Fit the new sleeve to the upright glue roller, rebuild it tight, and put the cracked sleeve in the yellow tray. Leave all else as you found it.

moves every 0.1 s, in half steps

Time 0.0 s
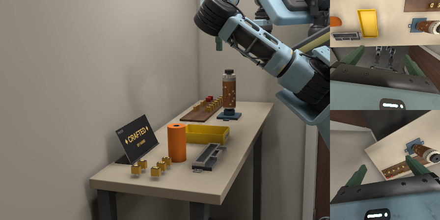C513 R606541714500600501442500419110e682493704 L553532624500600500558500582110e535501553

hold
B500501501
B499504503
B497509507
B496514511
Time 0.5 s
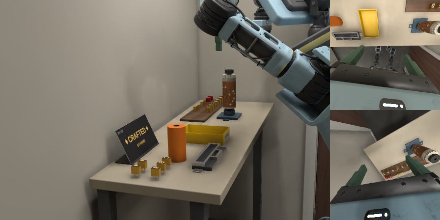C513 R604541712499600500442500418110e680493702 L552532622500600500557500582110e535501550

B495518514
B494522517
B493525519
B492528522
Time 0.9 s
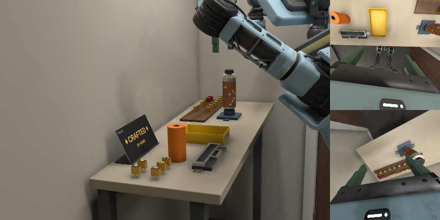C513 R596541703500600500446500416110e671493695 L548532610500600500553500585110e533501535

B491531524
B490534526
B490536528
B489537529
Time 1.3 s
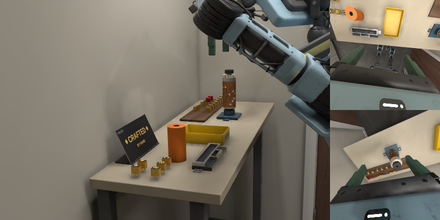C513 R581541682500600500453500412110e657493682 L541532585500600500546500589110e532501512

B489538529
B489538529
B489537529
B489537529
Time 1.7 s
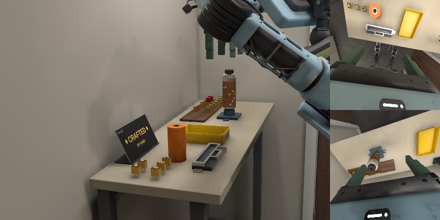C513 R567541659500600500461500408110e643493665 L535532559500600500538500592110e534501485

B490535528
B490534526
B491531525
B492529522
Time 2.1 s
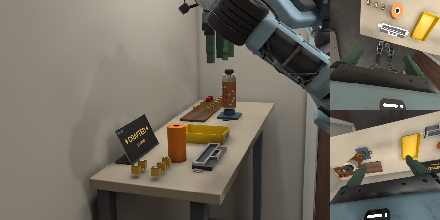C513 R556541637500600500469500405110e631493650 L533532535500600500530500595110e537501462

B493525520
B494522517
B495518514
B496514510
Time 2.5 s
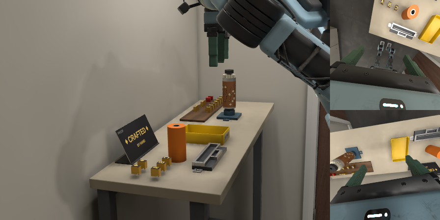C513 R550541622499600501474500404110e624493639 L532532519500600500525500597110e540501446

B497509507
B498505504
hold
hold
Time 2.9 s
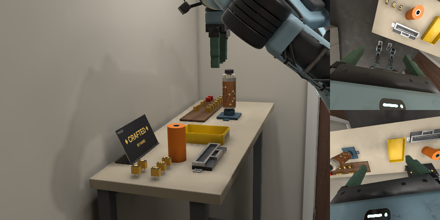C513 R548541618499600500475500403110e623493636 L532532514500600500524500597110e541501442

hold
hold
hold
R504502518500526500460
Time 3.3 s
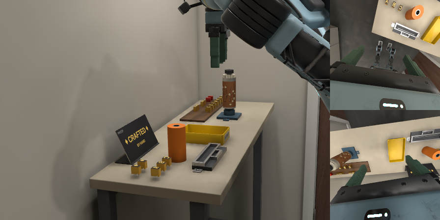C513 R548541618499600500473500404110e623493636 L532532515500600500524500597110e541501442

R508506538500556500460
R513508560500580500460
R517508574500596500461
R519510584500604500500
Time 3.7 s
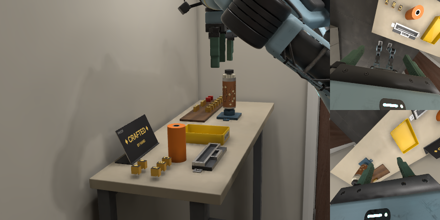C513 R551543630500600500428500430066e627494637 L532532515500600500524500597110e541501442

R519512590500606500500
R519512592500606500500
R519512592502606500500e514510510
R521512592502606498500e510516516
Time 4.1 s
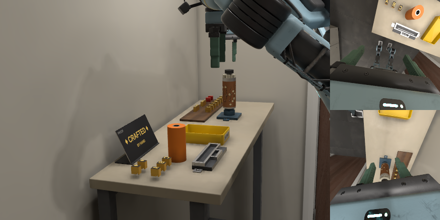C513 R556546651500600500401500512056e631495639 L532532515500600500524500597110e541501442

R521512592500604498500
R519512592500604500500
R519514590502604500500
R517512582502606500500
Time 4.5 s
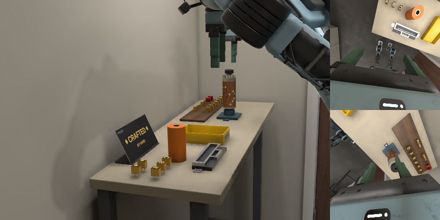C513 R561548671500600499438500578056e631497641 L532532515500600500524500597110e541500442

R515508572502602498500
R511506554502580500500e488514508
R508504536502556500500e494516510
R506504518500530500500e498508506
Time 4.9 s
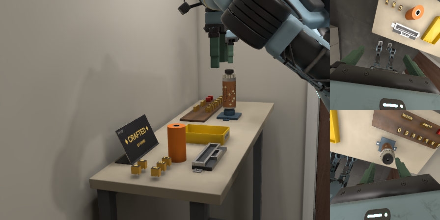C513 R563550681500600500487500599056e629499642 L532532515500600500524500597110e541501442

hold
hold
R498500500
hold
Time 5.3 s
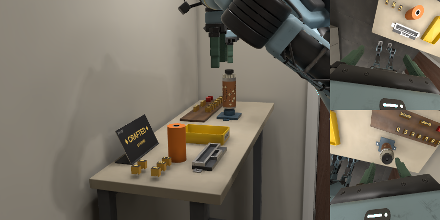C513 R563550682500600500489500599056e629499642 L532532515500600500524500597110e541501442

R500500500
hold
R502508502500506500500
R504516504500514500500
R506520506500520500500
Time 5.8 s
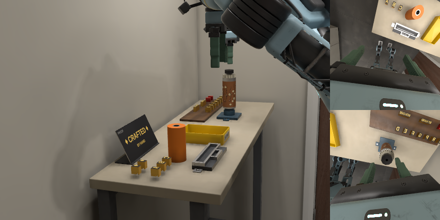C513 R563551682500600500493500600056e629500642 L532532515500600500524500597110e541501442

R506524506502520500500
R504530504502516500500
R504536502500510500500
R502536502
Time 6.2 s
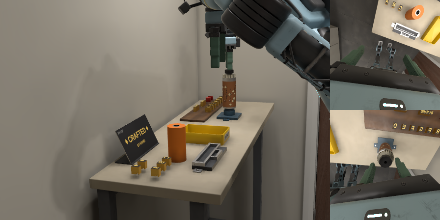C513 R564558683500600500505500600056e630501644 L532532515500600500524500597110e541501442

R500532502
R500518500
R500506500
R500500500
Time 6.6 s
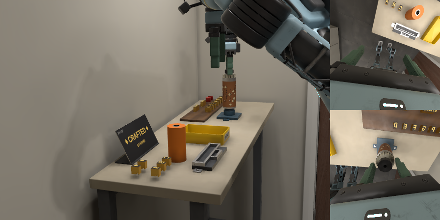C513 R564562683500600500505500600056e631502645 L532532515500600500524500597110e541501442

R500500500500500500469
hold
hold
hold
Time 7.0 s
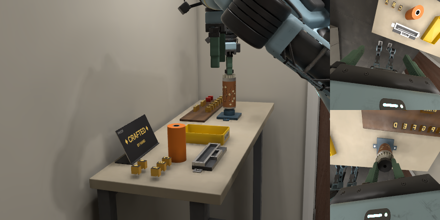C513 R564562683500600500505500600035e631502645 L532532515500600500524500597110e541501442

hold
hold
R500500500500496500500
R500500500500470500500
R500500500500440500500
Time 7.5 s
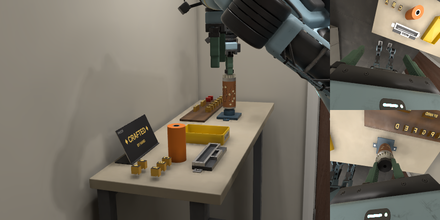C513 R564562683500600500497500600035e631503645 L532532515500600500524500597110e541501442

R500500498500416500500
R500500498500402500500
R500500498500396500500
R500500498500394500500
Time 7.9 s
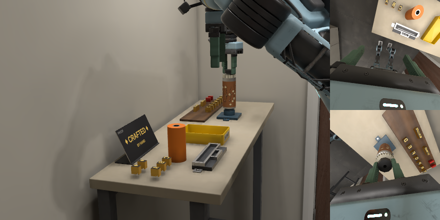C513 R564562683500600501427500569035e633507648 L532532515500600500524500597110e541501442

R500500498500394500500e506514508
R500500498500394500500
R502498498500396500500
R502498498500394500500
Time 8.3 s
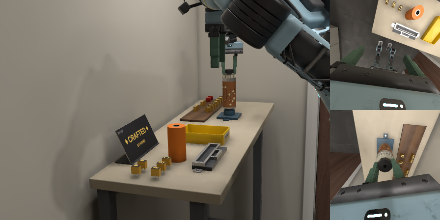C513 R564562683500600501400500498035e634511650 L532532515500600500524500597110e541501442

R502498498500394500500
R502498498500394500500
R502498498500396500500
R502498498500396500500
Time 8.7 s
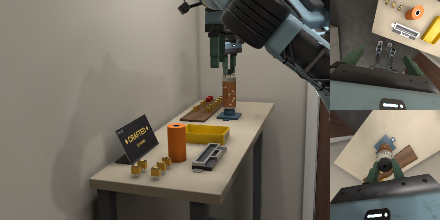C513 R564562683499600500431500428035e635514652 L532532515500600500524500597110e541501442

R502498498500394500500
R502498498500394500500
R502498498500394500500
R502498500500396500500
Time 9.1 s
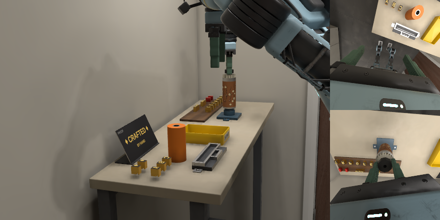C513 R564562683499600500501500400035e635517653 L532532515500600500524500597110e541501442

R502498500500396500500
R502498500500394500500
R502498500500394500500
R502498500502396500500
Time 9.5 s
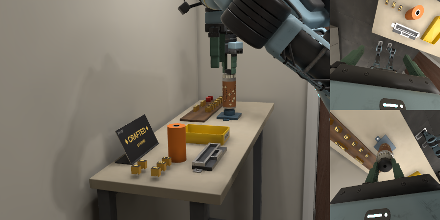C513 R564562683500600500571500430035e635519654 L532532515500600500524500597110e541501442

R502498500502394500500
R502498500502394500500
R502498500502396500500
R502498500502396500500
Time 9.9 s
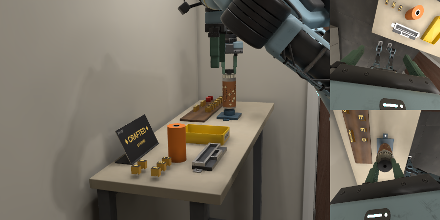C513 R564562683500600500600500500035e634520654 L532532515500600500524500597110e541501442

R502498500502394500500
R502498500502398500500
R502498500502418500500
R500498500500442500500
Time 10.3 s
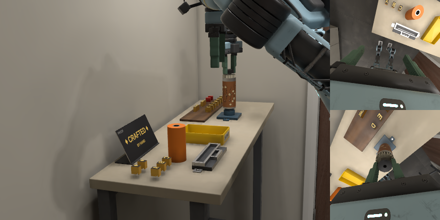C513 R564562683500600500579500562035e634522655 L532532515500600500524500597110e541501442

R500498500500470500500
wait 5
R502496500
hold
hold
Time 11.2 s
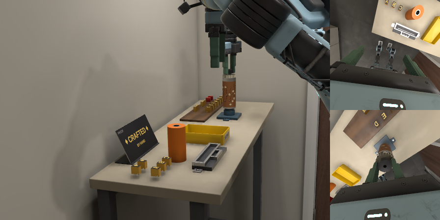C513 R564562683500600500573500568035e634522655 L532532515500600500524500597110e541501442

hold
R500500500
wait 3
R502498500500516500512
R502496502500536500500
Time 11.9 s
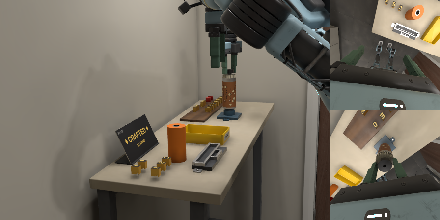C513 R565562683500600500579500562047e634522655 L532532515500600500524500597110e541501442

R500498500502564500500
R500500500502590500500
R500500500500602500500
R500500500500606502500
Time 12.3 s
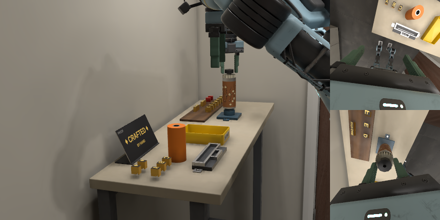C513 R564561683500600500600500501047e634520654 L532532515500600500524500597110e541501442

R500500500500604500500
R500500500500604500500
R500500500500606500500
R500500500500606500500
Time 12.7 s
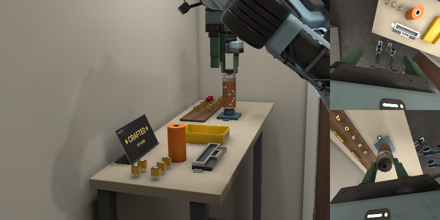C513 R564561683500600500571500430047e635519654 L532532515500600500524500597110e541501442

R500500500500606500500
R500500500500604500500
R500500500500604500500
R500500500500604502500
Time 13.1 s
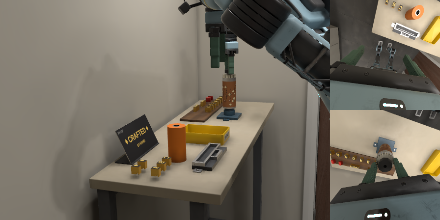C513 R564561683500600501502501400047e634517653 L532532515500600500524500597110e541501442

R500500500500604500500
R500500500500604500500
R500500500500606500500
R500500500500606500500
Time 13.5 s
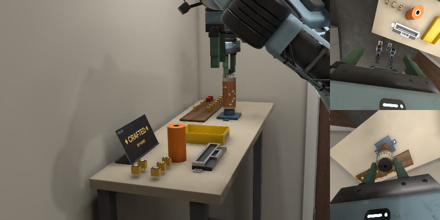C513 R565562683500600500431500427047e634515652 L532532515500600500524500597110e541501442

R500500500500606500500
R500500500500604500500
R500500500500604502500
R500500500500606502500
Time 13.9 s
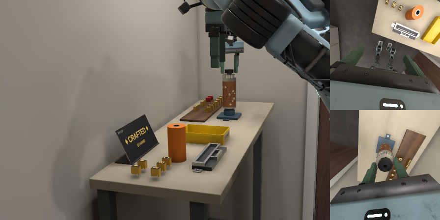C513 R564562683500600500400500497047e634512651 L532532515500600500524500597110e541501442

R500500500500604500500
R500500500500604500500
R500500500500606500500
R500500498500604500500
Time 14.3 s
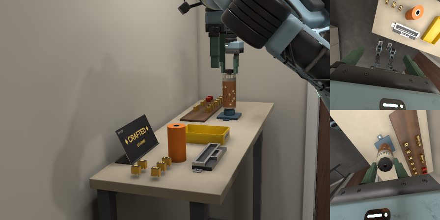C513 R565562683500600500427500568047e633509649 L532532515500600500524500597110e541501442

R500500500500590500500
R500500500500570500477
R500500500500540500500
R500500500500508500500
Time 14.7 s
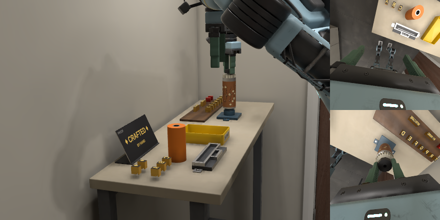C513 R564561683500600500461500592035e633506647 L532532515500600500524500597110e541501442

R500500500500468500500
R500500500500434500500
R500500500500410500500e504512506
R500500500500396500500
